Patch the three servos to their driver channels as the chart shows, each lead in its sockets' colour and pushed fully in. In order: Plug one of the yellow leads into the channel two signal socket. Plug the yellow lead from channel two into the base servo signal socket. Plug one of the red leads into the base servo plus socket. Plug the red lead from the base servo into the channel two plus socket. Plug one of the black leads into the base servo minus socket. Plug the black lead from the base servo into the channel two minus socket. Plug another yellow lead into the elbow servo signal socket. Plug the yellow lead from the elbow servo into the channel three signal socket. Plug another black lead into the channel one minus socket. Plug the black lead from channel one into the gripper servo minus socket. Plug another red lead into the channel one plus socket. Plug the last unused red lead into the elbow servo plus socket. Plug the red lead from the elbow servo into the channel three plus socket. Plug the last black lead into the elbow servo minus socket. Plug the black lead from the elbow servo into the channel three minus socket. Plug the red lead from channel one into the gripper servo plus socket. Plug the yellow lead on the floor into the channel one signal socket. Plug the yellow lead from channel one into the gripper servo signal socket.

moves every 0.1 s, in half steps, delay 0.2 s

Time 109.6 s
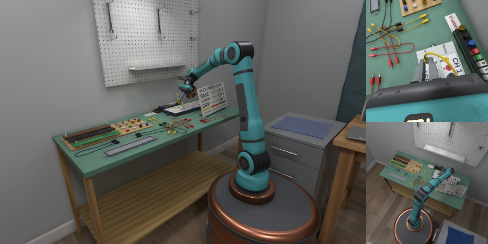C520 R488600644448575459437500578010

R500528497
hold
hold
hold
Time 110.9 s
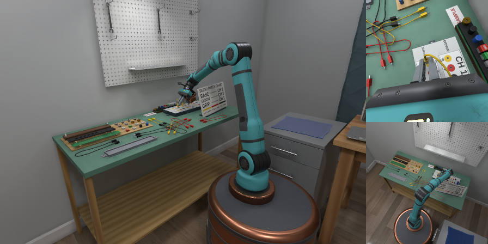C520 R488603644448575460438498578010

R510362510524502512500
R511356512524502512500
R511352514524504512500
R512350514526504513500
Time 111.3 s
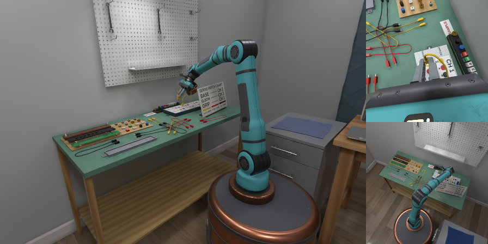C520 R489584646443577470439485578010

R510352513526504513500
R498352506526500513500
R480362499524496511500
R445406482517490508500
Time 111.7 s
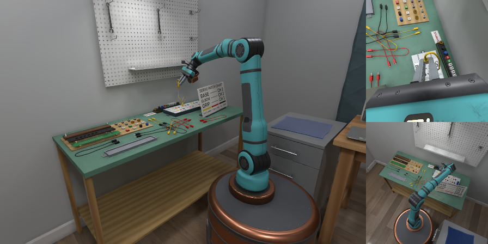C520 R491561648438576482442471576010

R414462464507484503500
R395520451497482500500
R392558447491480498500
R399580447487482493500
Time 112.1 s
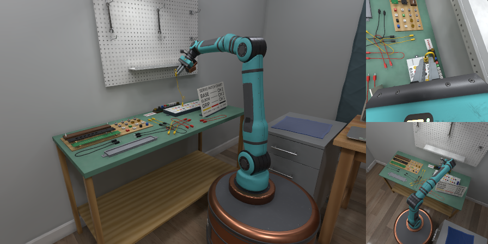C520 R482547645436575484439462570010

R407596449486482492500
R421608454485486490500
R443618463482488490500
R488618481481496488500
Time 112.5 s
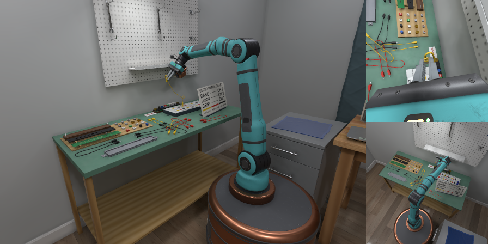C520 R466560638441576473431469565010

R535612501481504487500
R581592520482514489500
R607576533486518491500
R619570540486520491500
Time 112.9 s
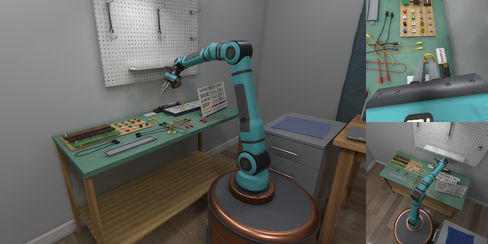C520 R464579635446576464428480567010

R614572539487520490500
R590582531486516489500
R558588520485510489500
R529584509487504491500
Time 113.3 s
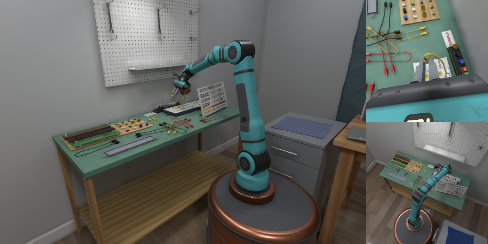C520 R482591641446576464435489575010

R513570503488502493500
R506546499491500495500
R503526497
hold
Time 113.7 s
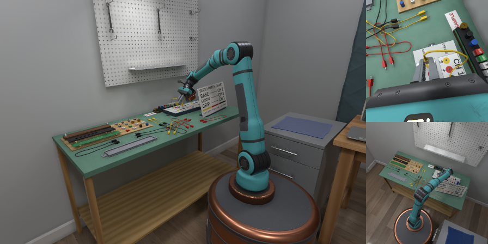C520 R487604644448575460437498578010

hold
hold
hold
hold
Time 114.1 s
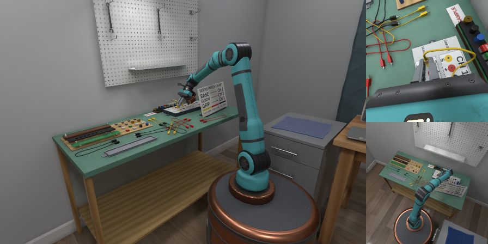C520 R487607643449575459437500578010

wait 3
R495478496504500501500
R488458493507498504500
R476428488513496506500
R464408483516494508500
R453392478518492510500
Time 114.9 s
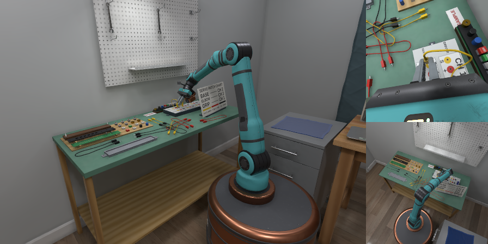C520 R486602643448576461437497577010

R444382473519490511500
R440378471521488513500
R436376469520488513500
R434376471520488514500
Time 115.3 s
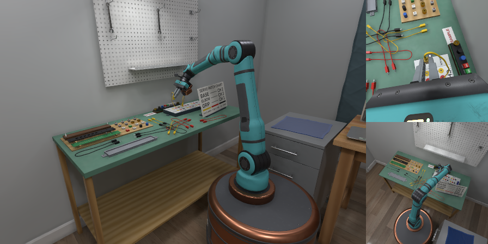C520 R478585639446577466433485573010

R432380472520488514500
R429394483518490513500
R435418495512492510500
R464480517503498503500
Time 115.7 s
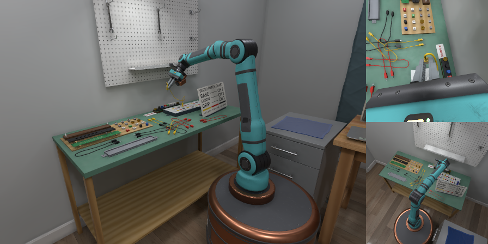C520 R467566635443577471430473566010

R498544534493502498500
R534590539486508493500
R560606537484512491500
R581604526482514489500
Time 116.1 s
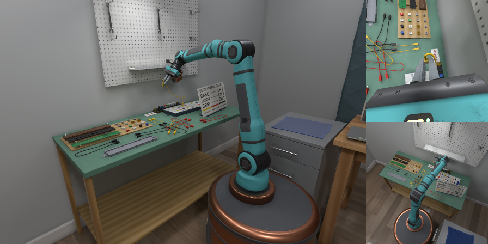C520 R464568640442576470430473566010

R594598515482514487500
R600596507482514487500
R596596503481514488500
R574598500481510488500
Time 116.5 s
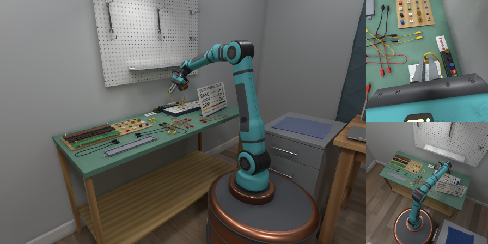C520 R477585643444576466434484574010

R545598500482506490500
R521588497485502490500
R508570496488502493500
R503544497
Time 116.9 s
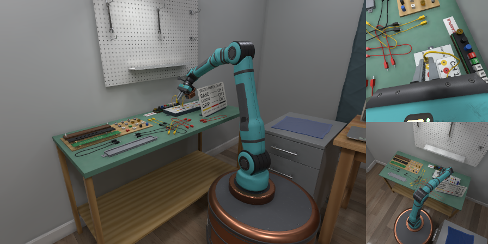C520 R487600644447575461437496578010

R501524498497500497500
hold
hold
hold
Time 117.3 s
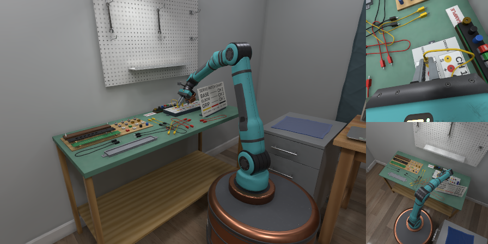C520 R487607644448575459437500578010

R500498497
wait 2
R500500497500500500490
R501502498500500497500
R501506498
R501508498
R500510497
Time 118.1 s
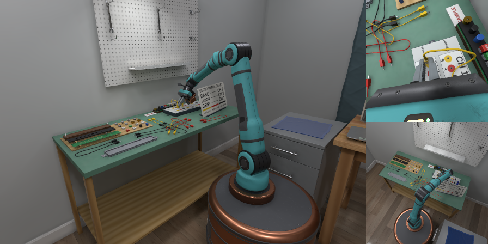C520 R487607644449576459437500578010

R500512497
R500512497
R501514498
R500516497
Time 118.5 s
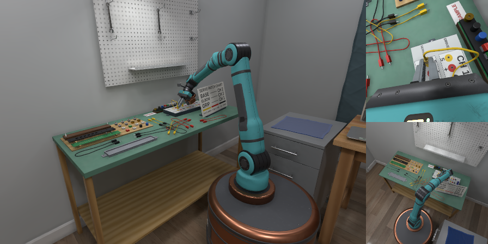C520 R487609644449576459437501578010

R500518497
R500518497
R500520497
R500524497
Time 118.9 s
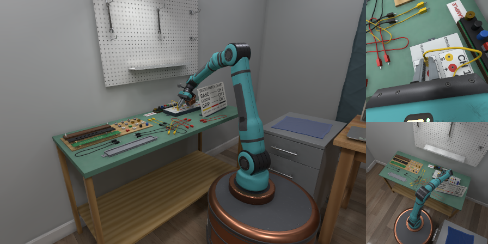C520 R487611644449575459437500578010

R500496497500500500500
R500490497500500500500
hold
hold
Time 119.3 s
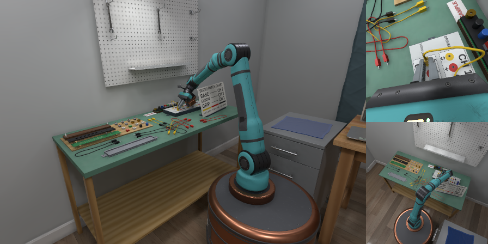C520 R487612644448575458437500578010

hold
hold
R500492497500500500500
R500496497
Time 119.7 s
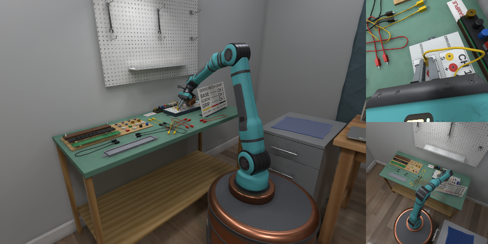C520 R487612644449576459437500578010

R500500497
R500504497
R500508497
R500512497
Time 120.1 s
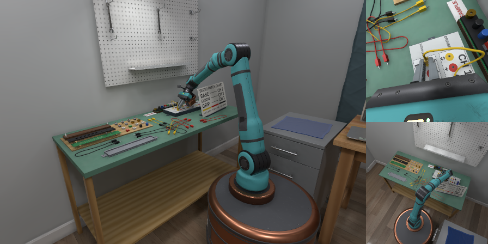C520 R487612644449576459437500578010

R500516497
R500518497
R500522497
R500526497
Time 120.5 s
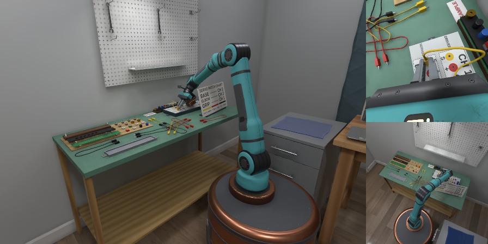C520 R487612644448575458437500578010

R500530497
R498498499501500498500
R500498497503500497500
hold
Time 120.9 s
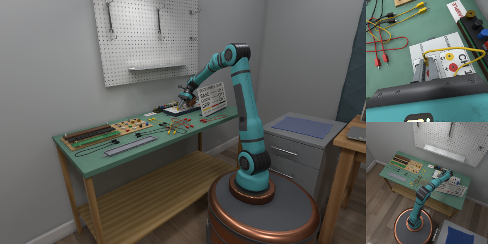C520 R487612644447573458437500578010

hold
R500500497501500498500
hold
R500500497503500497510
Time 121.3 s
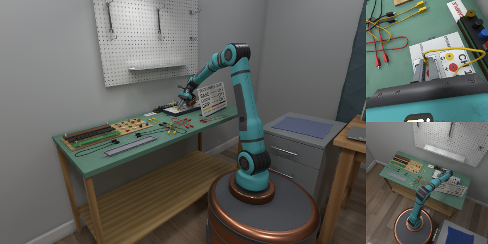C520 R487612644448575458437500578010

R500500497503500497509
hold
hold
hold
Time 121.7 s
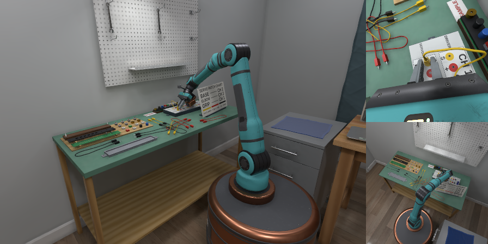C520 R487612644449576459437500578019

hold
R506476499503502503500
R512454502507502504500
R518424500513502506500
R524402496518498510500
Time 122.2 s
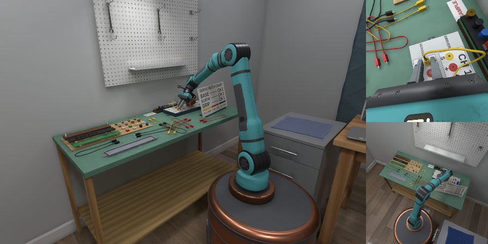C520 R488610644448576460438499578019

R526396490526490513500
R529400487530480517500
R528408485534474518500
R527416484535470521500
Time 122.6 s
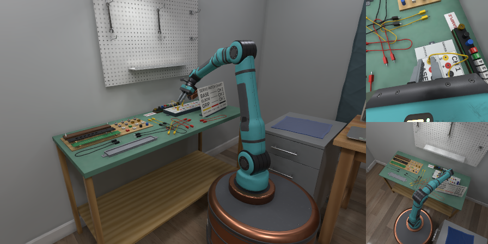C520 R492595643445577467435485575019

R528420483536468521500
R529426481536468518500
R529428478537466519500
R530434477536466518500
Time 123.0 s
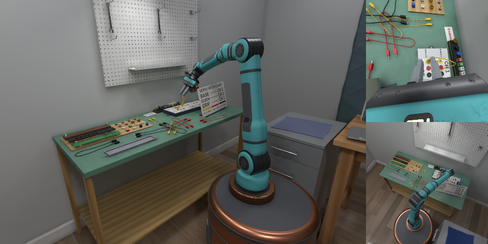C520 R496582641442576473426464558019

R532438476536466517500
R532442476537466515500
R533446477537466515500
R533450475537466515500
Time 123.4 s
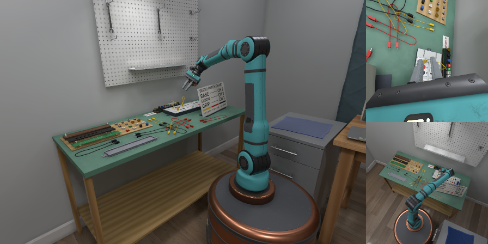C520 R501572638439576477422448534019

R534456476537466515500
R535460474537466513500
R536462473537466512500
R536466473535464513500
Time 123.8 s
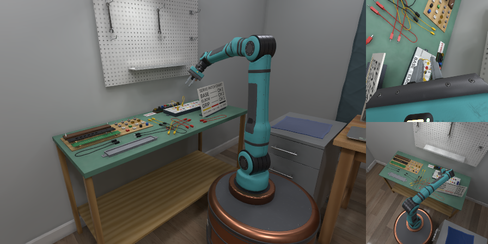C520 R506565634437575481423437507019

R536470472536464512500
R534474473535464511500
R536478472535464510500
R537482471535464510500
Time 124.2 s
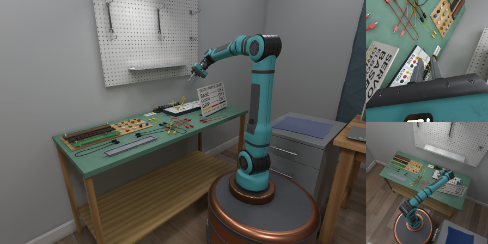C520 R512560630436575483428433479019

R537488471534464511500
R537490469535462511500
R535496470536462510500
R536500469536462509500
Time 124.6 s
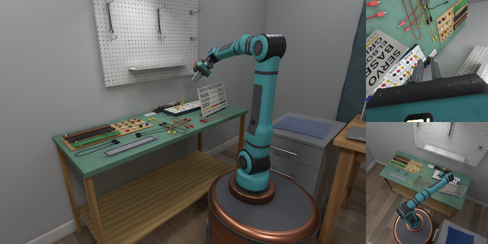C520 R518558626434574484439436453019

R537504468534462510500
R537508469534462510500
R537514469533462510500
R537518468533462509500
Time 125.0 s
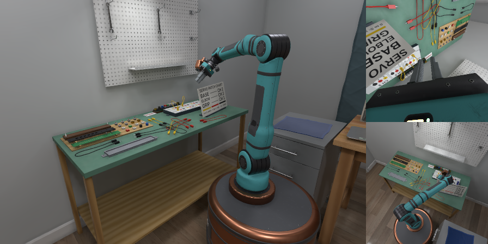C520 R524559621434573485455444430019

R534526467533462509500
R536530468533460509500
R534536467531460509500
R534540466530458509500
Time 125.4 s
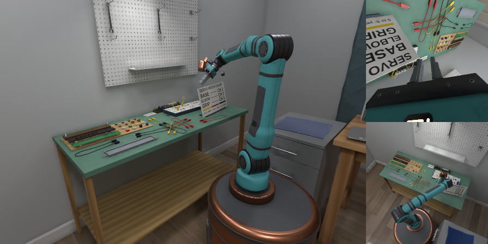C520 R529563616433572484475457413019

R531548468529458510500
R531552466528458511500
R529560467528458513500
R527566465525458513500
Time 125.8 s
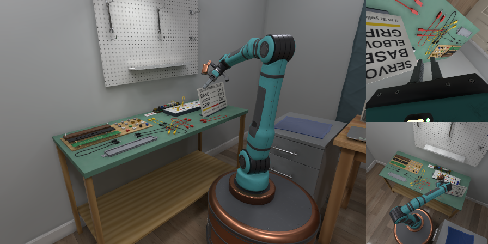C520 R534570612433571480498472404019

R525574467524456515500
R521582466521456516500
R517590466520454517500
R515596467517454518500
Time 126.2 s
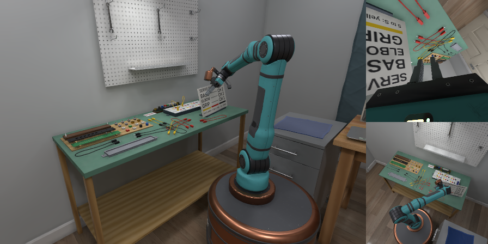C520 R538582606433569474523486404019

R510602465513454518500
R506606466510456520500
R499604467506458520500
R493596470502464519500
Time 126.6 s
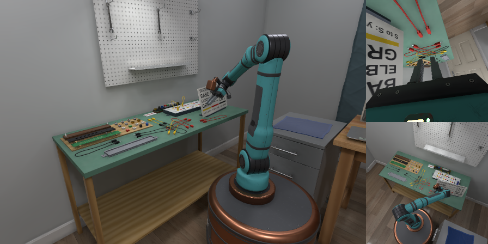C520 R540598601433564463547498412019

R487582474497472512500
R486566477493482507500
R489544485492490501500
R494524488
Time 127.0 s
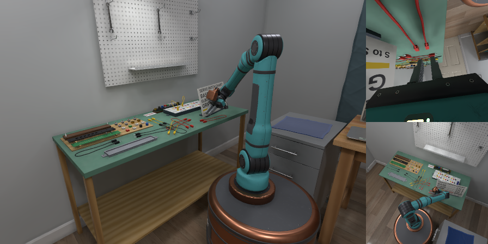C520 R538612597435559451562502421019

R498510493
R498502496
hold
hold
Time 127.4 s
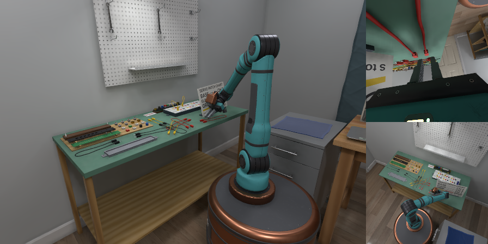C520 R538616596437557448563500422019

hold
R495512491500508500500
R487524485500516500500
R483530479500516500500
R483528483
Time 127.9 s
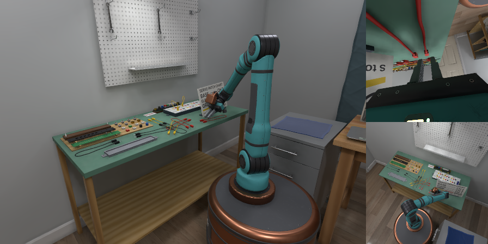C520 R537617596436557449562500421019

R488518489
hold
R498502496
hold
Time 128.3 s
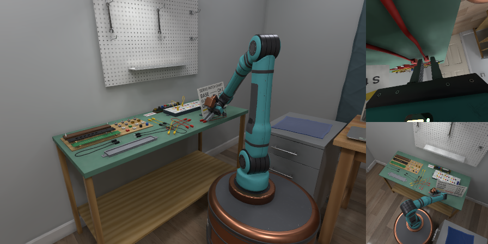C520 R534621593433557453557500418019

hold
R501498498500502500481
hold
hold
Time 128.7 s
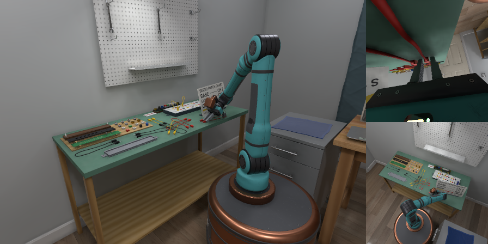C520 R534621593433557453557500418015

hold
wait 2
R498478496502498501504
R497454493
R495422490501502498500
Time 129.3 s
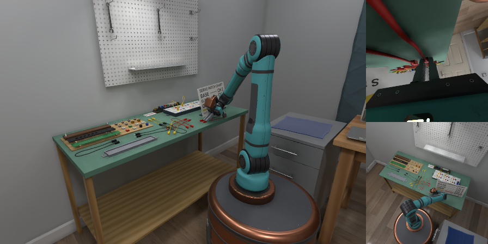C520 R534621593432557454556500417010

R494402484503506495500
R492396480508514488500
R491400480513522480500
R491406480515530472500
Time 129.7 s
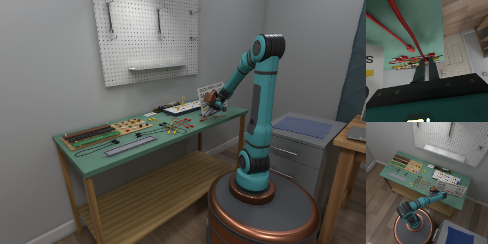C520 R533608591433560456554500416010

R492410482515534470500
R491412482517536468500
R493414481514538469500
R492414482513538468500
